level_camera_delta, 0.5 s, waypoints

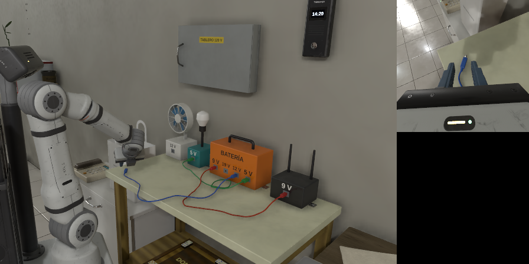R -287 498 1278, -29 66 69, 92 0 39, 33. Camera 551, 1 27 96, 100 -2 0

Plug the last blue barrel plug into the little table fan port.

R490513523500504500500
